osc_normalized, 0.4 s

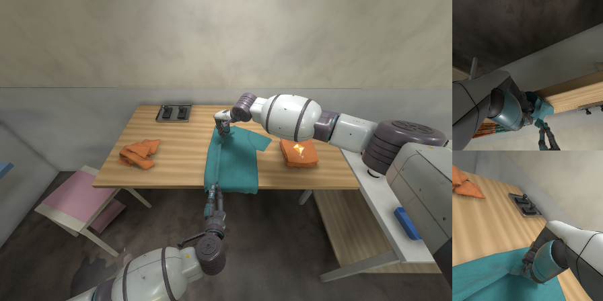R 841 17 73, 4 3 -100, 81 59 4, 0, tips 20 46 154, 29 62 155, 5 59 154. L 555 53 30, 95 8 30, -31 25 92, 0, tips 18 -49 154, 31 -59 154, 6 -63 156. Base. Head 0 48. Camera 190 0 671, 67 0 -74, 0 -100 0

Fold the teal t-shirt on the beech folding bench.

[0.014, 0.034, 0.007, 0.009, 0.000, -0.163, 1.00, 0.000, 0.000, 0.000, 0.000, 0.000, 0.000, 0.000, 0.000, 0.000, 0.001, 0.014, 0.007, 0.000, 0.000, 0.000, 1.00, 0.000, 0.000, 0.000, 0.000, 0.000, 0.000, 0.000, 0.000, 0.000, 0.000, 0.000, 0.000, 0.000, 0.000]
